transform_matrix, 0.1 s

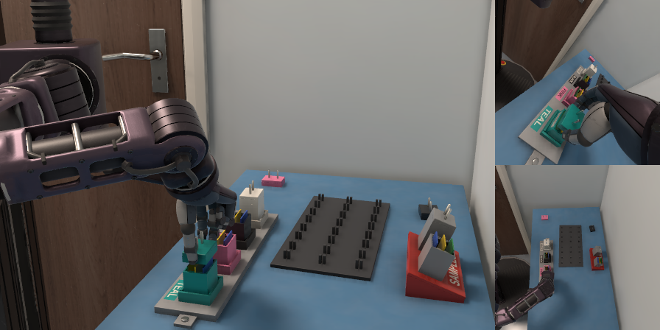R 278 -347 79, 0 0 -100, 38 92 0, 39, tips 13 13 104, 20 65 105, 6 65 105, -9 36 47, -18 35 43. Base. Camera 265 -1029 400, 11 95 -29, 99 -12 -2
matrix: -0.925 0.381 0.001 0.278 0.381 0.925 0.004 -0.347 0.000 0.004 -1.000 0.079; gripper: 0.039; thumb: 0.013 0.013 0.104; index: 0.020 0.065 0.105; middle: 0.006 0.065 0.105; ring: -0.009 0.036 0.047; little: -0.018 0.035 0.043
base: 0.000 0.000 0.000

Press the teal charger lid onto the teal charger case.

matrix: -0.934 0.356 -0.009 0.278 0.356 0.934 -0.003 -0.347 0.007 -0.006 -1.000 0.075; gripper: 0.024; thumb: 0.016 0.037 0.098; index: 0.019 0.052 0.103; middle: 0.005 0.053 0.102
